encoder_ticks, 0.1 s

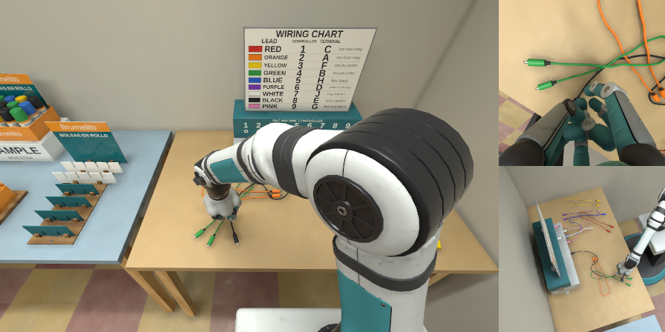R joints -38 13 120 -9 43 139, 437 264 912, 12 -5 -99, -8 -100 4, 19, tips 0 24 108, 19 -6 147, 12 16 147, 4 -8 126, 22 9 80. Torso joints 608. Base. Head 0 45. Camera 23 188 1557, 71 0 -71, 0 -100 0
1613,2201,3410,1945,2543,3629,19,0,24,108,19,-6,147,12,16,147,4,-8,126,22,9,80,608,0,0,2048,2049,2560

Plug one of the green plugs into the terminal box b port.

1551,2214,3393,1968,2560,3710,28,0,28,99,19,-6,147,11,16,147,10,-14,115,20,7,93,608,0,0,2048,2048,2560
